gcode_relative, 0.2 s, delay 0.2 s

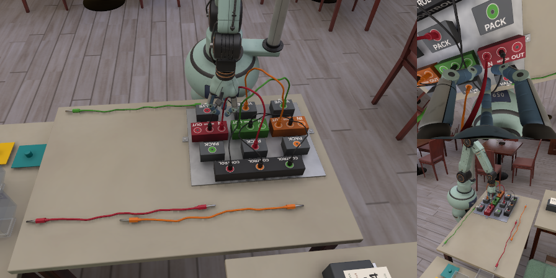R 304 -1 141, 0 0 -100, -66 -75 0, 20, tips 0 -18 147, 16 9 147, -15 9 146. Base. Camera 1067 -35 884, -65 -1 -76, -3 100 1

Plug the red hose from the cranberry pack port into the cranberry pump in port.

G91 G1 X0.1 Y0.0 Z36.4 A0.0 B-1.3 C3.2 S19.8
